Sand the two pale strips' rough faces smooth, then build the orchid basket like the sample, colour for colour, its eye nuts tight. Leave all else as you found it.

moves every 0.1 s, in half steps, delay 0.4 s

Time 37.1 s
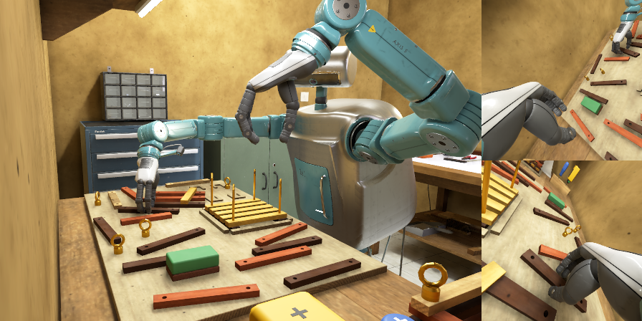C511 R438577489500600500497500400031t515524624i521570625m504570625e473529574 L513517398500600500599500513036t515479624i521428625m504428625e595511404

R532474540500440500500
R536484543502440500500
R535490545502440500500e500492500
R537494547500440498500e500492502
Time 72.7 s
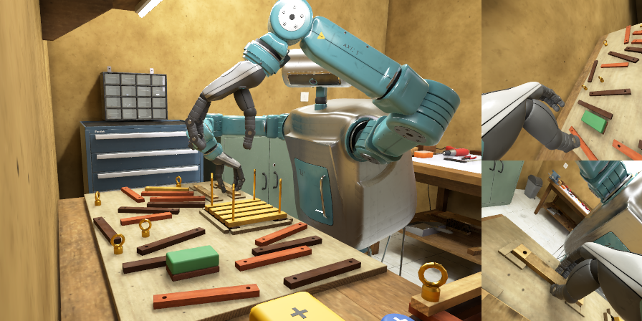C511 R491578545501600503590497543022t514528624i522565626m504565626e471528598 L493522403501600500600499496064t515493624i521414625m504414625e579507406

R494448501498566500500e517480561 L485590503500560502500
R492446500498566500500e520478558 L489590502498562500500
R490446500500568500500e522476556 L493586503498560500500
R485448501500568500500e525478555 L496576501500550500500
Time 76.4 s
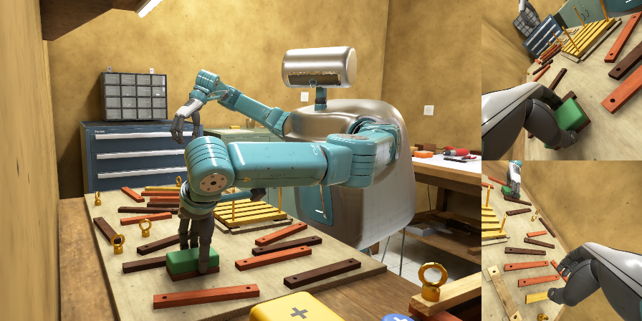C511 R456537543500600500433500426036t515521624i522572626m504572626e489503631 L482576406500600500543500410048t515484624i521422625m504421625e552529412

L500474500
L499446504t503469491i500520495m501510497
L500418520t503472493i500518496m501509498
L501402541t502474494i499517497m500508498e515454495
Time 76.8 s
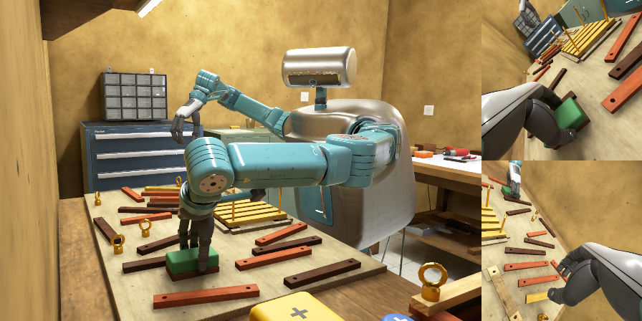C511 R456537543500600500433500426036t515521624i522572626m504572626e489503631 L482576406500600500544500410043t515481624i521424625m504423625e552529413

Re502492498 L501404568t502476494i499516497e522454493
L500416592500498500500t502477495i499515497m500507498
L500434613t502478495i500514497
L502452621
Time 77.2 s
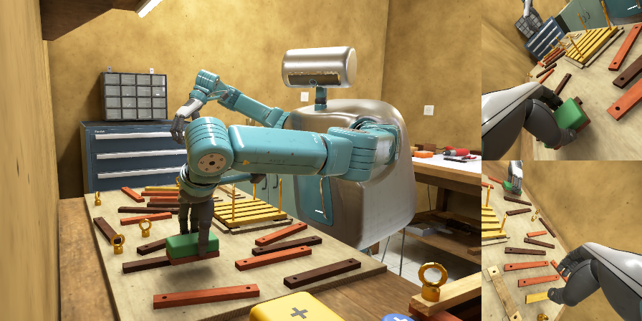C511 R456537543500600500433500426036t515521624i522572626m504572626e489503631 L482568406500600500544500410043t515482624i521424625m504423625e552525412

L501466627e502482502
L500472629e492478508
L500480631t502476495i499516497m500508498e485480513
L501486633502498498500e473484519
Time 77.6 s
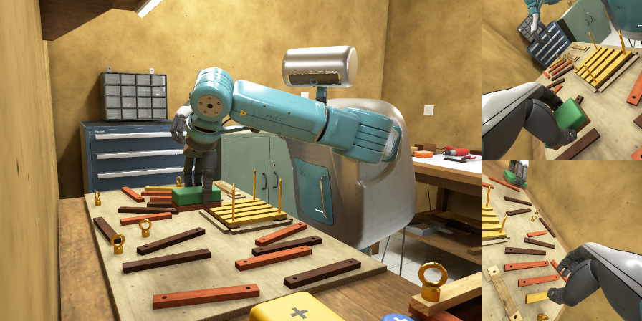C511 R456537543500600500433500426036t515521624i522573626m504572626e489502632 L482548426500600499544499410044t515482624i521424625m504423625e557518411

L501492633e468482524
L499496633e461482530
L500498631e457476538
L499500633
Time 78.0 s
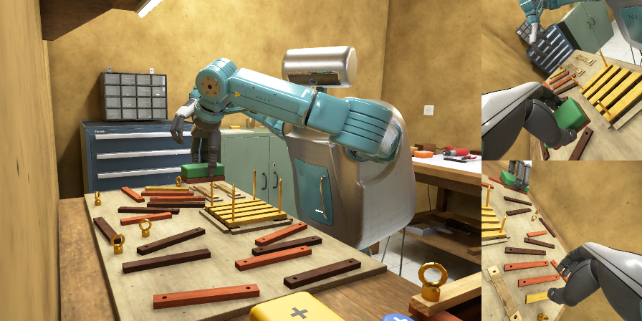C511 R456537543500600500433500426036t515521624i522573626m504572626e489502632 L482542453500600499544499410044t515482624i521424625m504423625e555513413

L501504633
L502510631502498502500
L500516629e448478566
L500522629e448476577
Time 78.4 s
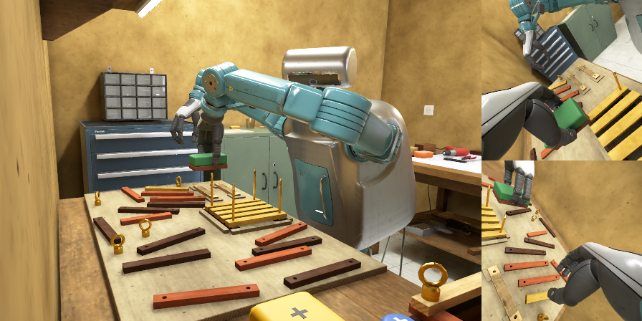C511 R456537543500600500433500426036t515521624i522572626m504572626e489502632 L482541481501600499545499411044t515482624i521424625m504423625e547509419

L501534627e449484583
L500546623e451498583
L500562611502498500500e456510578
L500580594e462520571
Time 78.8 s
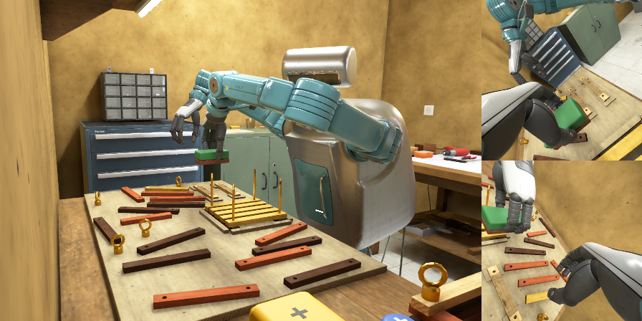C511 R456537543500600500433500426036t515521624i522572626m504572626e489502632 L482543509500600500546500411044t515482624i521424625m504423625e536504432

L498584563e472524551
L499580534e481528529
L497564512
L500544502
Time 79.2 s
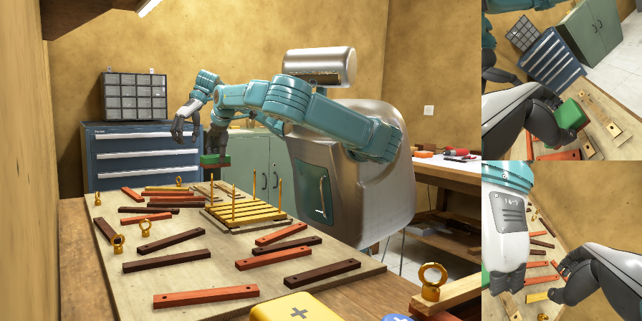C511 R456537543500600500433500426036t515521624i522572626m504572626e489502631 L482552535500600500546500411044t515482624i521424625m504423625e525503449

L500522498
hold
hold
hold
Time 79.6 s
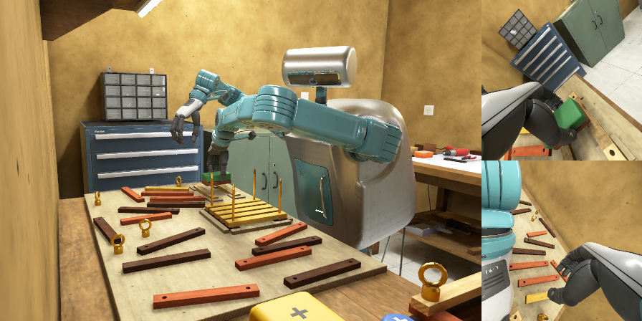C511 R456537543500600500433500426036t515521624i522573626m504572626e489502632 L482568545500600500547500412044t515482624i521424625m504423625e520508457

L498504500
L501508494
L518510475
L535508450
L542506429498500500500e531484433
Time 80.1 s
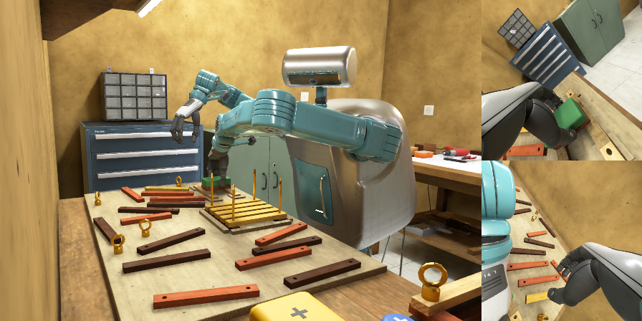C511 R456537543500600500433500426036t515521624i522573626m504572626e489502632 L482571544500600500547500412044t515482624i521424625m504423625e520510457

L532506429e532486437
L493508484t503475494i499517497m500509498
L454508549
L439506589
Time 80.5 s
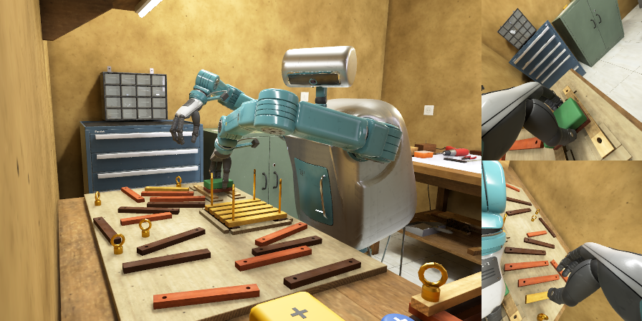C511 R456537543500600499433499426036t515521624i522572626m504572626e489502632 L486573539500600501547501412043t515482624i521424625m504423625e522510452

L443506600t501475494e458546597
L451506604m500507498e464566601
L461506592e474568591
L500506527e494534517
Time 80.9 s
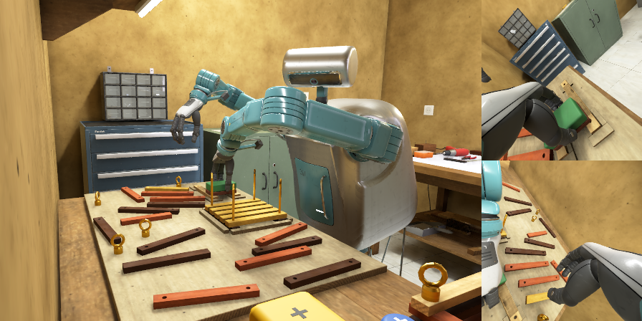C511 R457537543500600500433500426036t515521624i522573626m504572626e489502631 L485573536500600500547500412043t516482624i521424625m504424625e523509449

L542506456
L561506411
L557506400
L551506397e540494392
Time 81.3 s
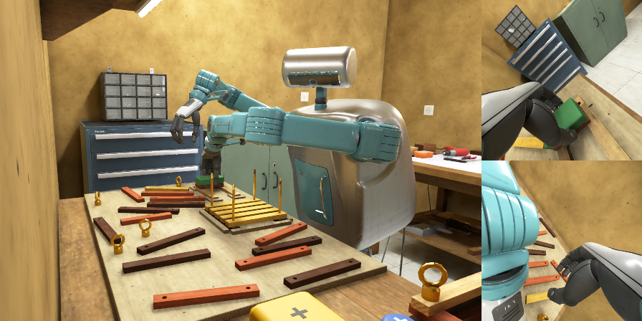C511 R456537543500600500433500426036t515521624i522573626m504572626e489502631 L475573556501600500547499412043t515482624i521425625m504424625e516521469

L541506409e540496411
L500506471e509502479
L458506544e474508554
L439506589e458512597
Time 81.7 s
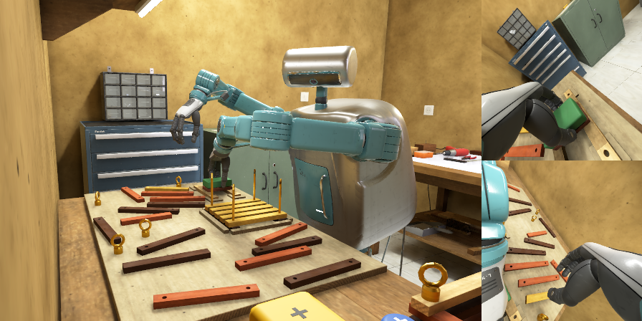C511 R456537543500600500433499426036t515521624i522572626m504572626e489502632 L484573542499600500547501412043t515482624i520424626m504423625e520520452

L443506600e464508607
L449506603
L459506593
L502506529
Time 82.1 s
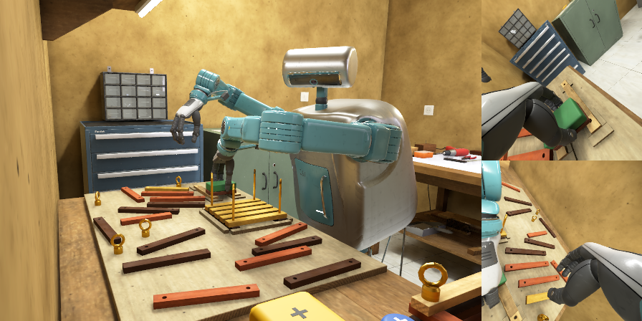C511 R457537543500600500433500426036t515521624i522572626m504572626e489502631 L485573536500600500547500412043t515482624i520424626m504423625e522520447

L545506455
L561506409e523484396
L557506398e532486392
L551506397e540492394
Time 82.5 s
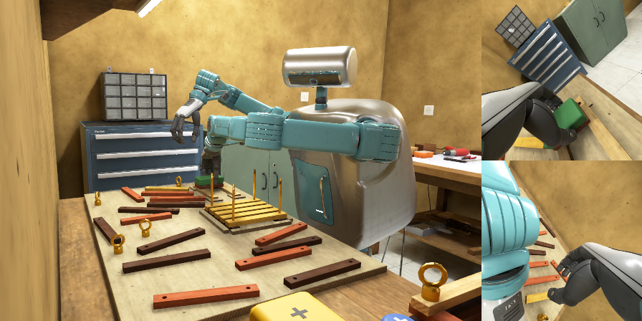C511 R456537543500600500433500426036t515521624i522573626m504572626e489502631 L475573556501600500547499412043t515482624i520424626m504424625e515522469

L541506409e540498411
L500506473e509504479
L457506546e473508556
L439506589e458512597
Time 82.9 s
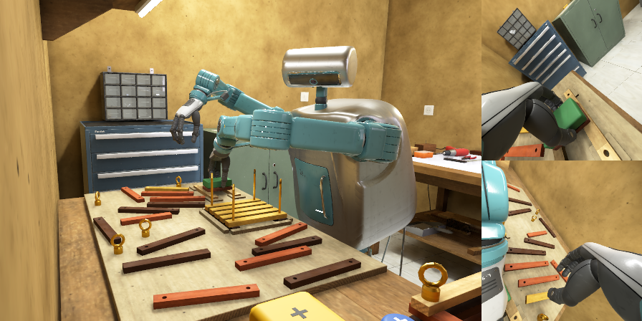C511 R456537543500600499433499426036t515521624i522572626m504572626e489502632 L485573542499600500547501412043t515482624i520424626m504423625e520520452

L441506600e464510607
L449506601e471512612
L461506592e482510599
L502506529
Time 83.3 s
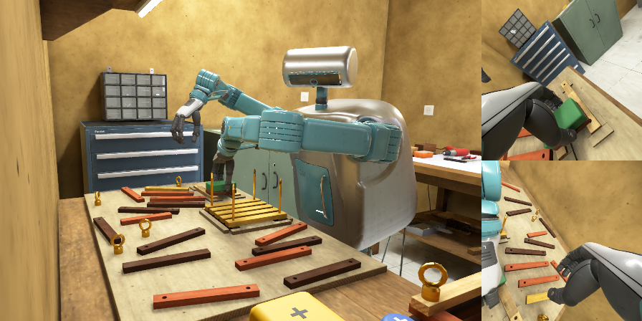C511 R457537543500600500433500426036t515521624i522572626m504572626e489502631 L485573536500600500547500412043t515482624i520424626m504423625e522520447

L542506456e509504439
L559506411e521514394
L557506398
L551506397
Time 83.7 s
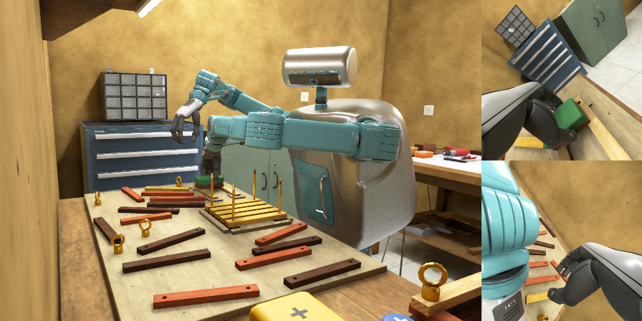C511 R456537543500600500433500426036t515521624i522572626m504572626e489502631 L475573556501600500547499412043t515482624i520424626m504424625e516522469

L543506409
L500506473
L457506546
L439506589e458502597
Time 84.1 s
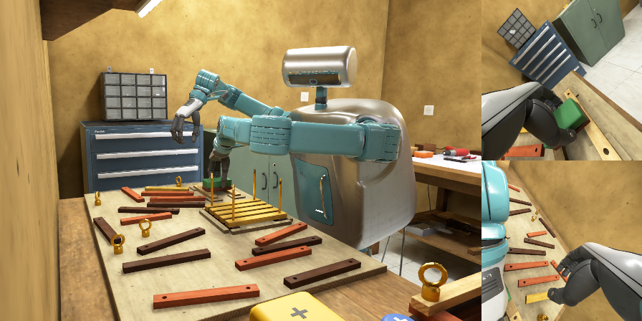C511 R456537543500600499433499426036t515521624i522572626m504572626e489502632 L484573542499600500547500412043t514482624i520424626m504423625e519523452

L443506600t501476495m501507499e464502607
L449506601e471506612
L459506591e482508600
L500506529i500515497e497500524
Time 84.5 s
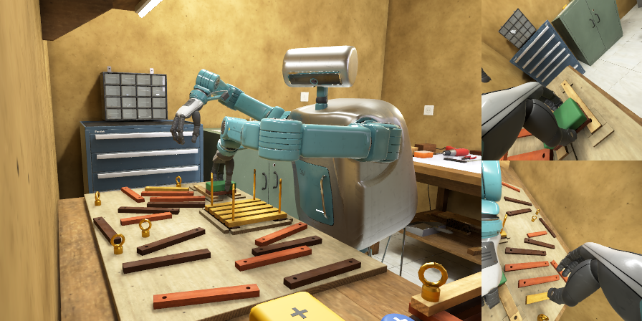C511 R457537543500600500433500426036t515521624i522573626m504572626e489502632 L487573534499600500547500412043t515482624i520424626m504423625e522524447

L542506456e511494439
L561506409e524490393
L557506398
L551506399
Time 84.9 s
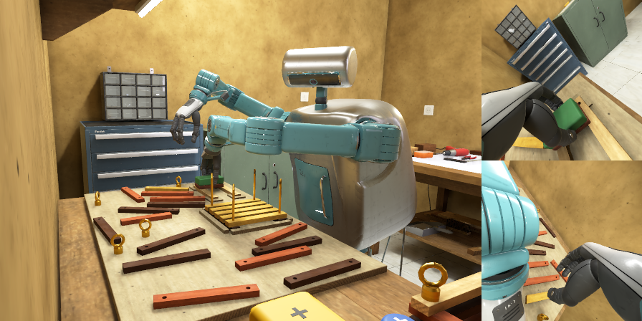C511 R456537543500600500433500426036t515521624i522573626m504572626e489502631 L475573556501600500547499412044t514483624i521425626m504424625e515524469

L541506409t503477495
L500506471
L458506544e474502554
L439506589e458502597
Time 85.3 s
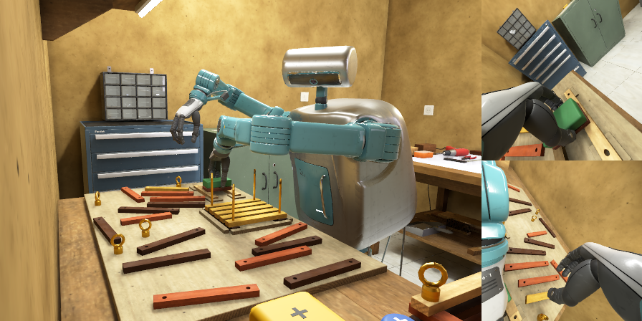C511 R456537543500600500433499426036t515521624i522572626m504572626e489502632 L484573542499600500547501412044t513482624i521424626m504423625e519523452

L443506602e464506609
L451506604e474510611
L461506592e482508600
L500506527e495502523
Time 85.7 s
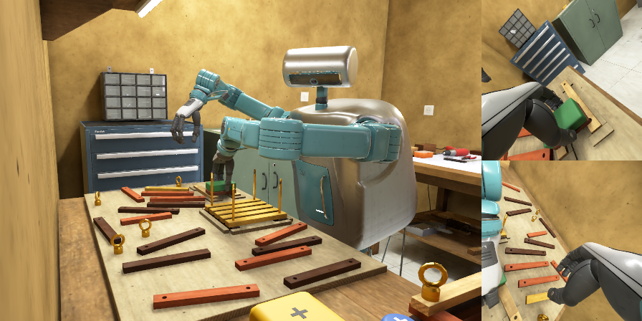C511 R457537543500600500433500426036t515521624i522573626m504572626e489502631 L485573536500600500547500412044t514482624i521424626m504423625e522523447

L543506454t503476495e509494439
L561506411e523492396
L557506400e532494390
L551506399e540498394
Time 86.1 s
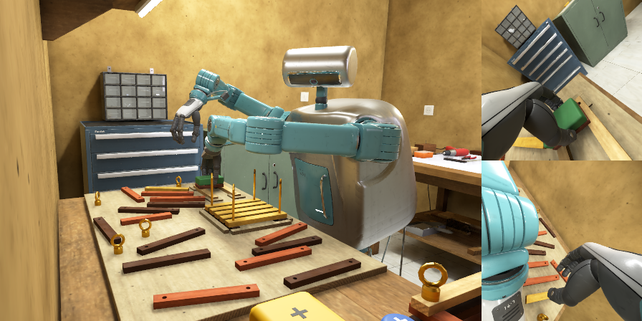C511 R456537543500600500433500426036t515521624i522572626m504572626e489502631 L475573556501600500547499412044t514482624i521424626m504423625e515524469

L541506409e540502411
L500506471e509504479
L458506544e474506554
L439506589e460506596
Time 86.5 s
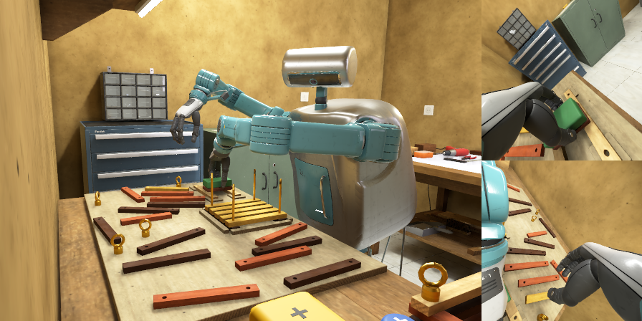C511 R456537543500600499433499426036t515521624i522572626m504572626e489502632 L485573542499600500547501412044t514482624i521424626m504423625e519522452

L443506600e464508609
L451506604e471510612
L459506591e480510602
L500506529e497502522
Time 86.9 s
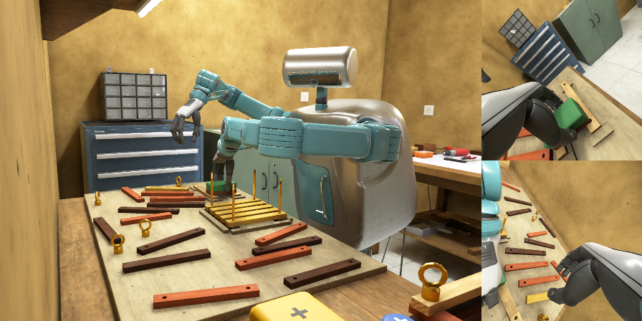C511 R457537543500600500433500426036t515521624i522573626m504572626e489502631 L485573536500600500547500412044t515482624i521424626m504423625e522523447

L543506454e511494439
L561506409e523492395
L557506400e530496392
L551506399e540498394
